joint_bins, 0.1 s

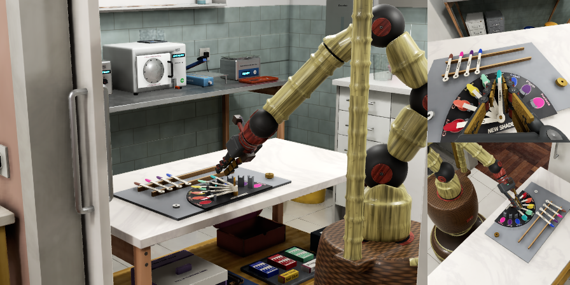R joints -33 -30 56 112 91 -29 117, 519 159 86, 76 -8 -65, -11 -99 0, 16. Torso joints 32. Camera -992 1401 648, 76 -61 -24, -63 -78 -1

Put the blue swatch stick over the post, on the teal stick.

130 138 125 119 130 129 124 40 128
